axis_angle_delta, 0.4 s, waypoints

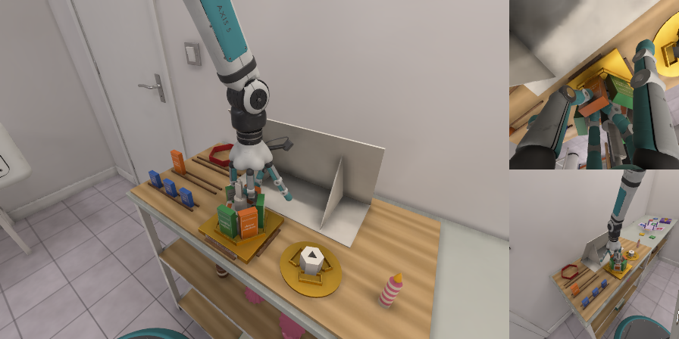R 512 -203 112, 1 -1 -100, -99 11 -1, 16, tips 0 -17 147, 95 -31 144, 9 13 147, -9 13 146, -100 -33 140. Base. Camera 107 -462 497, 71 44 -55, 52 -86 -2

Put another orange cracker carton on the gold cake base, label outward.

position: 0.0 0.1 0.1; rotation: 0.15 0.99 0.07 0.1; gripper: 1.9; thumb: 0.0 -0.2 0.0; index: 0.1 0.0 0.0; middle: 0.1 0.1 0.0; ring: -0.1 0.1 0.0; little: 0.0 0.0 0.0
base: 0.0 0.0 0.0
